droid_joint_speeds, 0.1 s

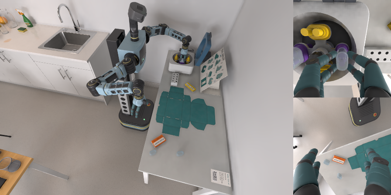R joints 99 128 -81 133 -83 106 115, 218 -471 272, 0 0 -100, 34 94 0, 112, tips 19 -66 131, 19 66 131, -19 66 131, -19 -66 131. L joints 56 66 -60 105 -103 91 -54, 456 322 144, 1 0 -100, 1 -100 0, 21, tips 18 18 130, 19 -19 131, -19 -18 130, -19 18 131. Torso joints 717. Base. Camera 403 -987 1094, -16 59 -79, 97 25 -1

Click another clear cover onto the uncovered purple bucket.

[0.00, 0.00, 0.00, 0.00, 0.00, 0.00, 0.00, 0.00, 0.000, 0.000, 0.000, 0.000, 0.000, 0.000, 0.000, 0.000, 0.000, 0.000, 0.000, 0.000, -0.08, 0.00, -0.04, -0.04, -0.06, -0.12, -0.03, 0.95, 0.000, 0.000, 0.000, 0.000, 0.000, 0.000, 0.000, 0.000, 0.000, 0.000, 0.000, 0.000, 0.000, 0.000, 0.000, 0.00]
